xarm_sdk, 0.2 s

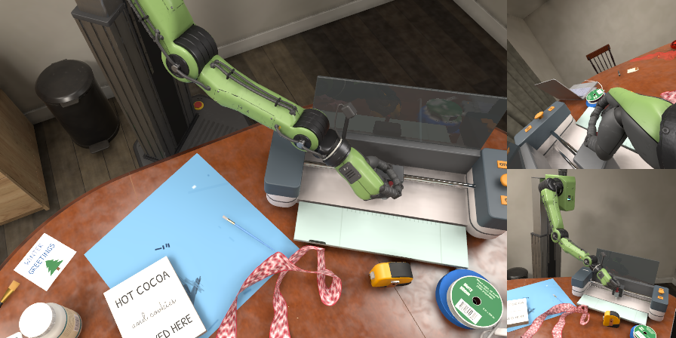R 717 -283 886, 73 44 -52, 51 -86 -1, 0, tips 18 38 106, 20 49 107, 7 44 64, -10 41 57. Camera 597 -742 1634, -21 45 -87, 93 36 -3
arm.set_servo_cartesian([716.8, -282.7, 885.6, -179.2, -58.7, 30.2])
arm.set_gripper_position(0)
arm.move_thumb(18.0, 38.4, 105.5)
arm.move_index(20.4, 49.1, 106.6)
arm.move_middle(6.6, 44.4, 63.6)
arm.move_ring(-9.8, 41.2, 57.2)

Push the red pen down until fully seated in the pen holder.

arm.set_servo_cartesian([701.2, -291.2, 924.5, -180.0, -59.0, 29.8])
arm.set_gripper_position(200)
arm.move_thumb(15.0, 16.4, 109.5)
arm.move_index(16.4, 77.1, 110.6)
arm.move_middle(6.6, 43.4, 72.6)
arm.move_ring(-9.8, 41.2, 64.2)
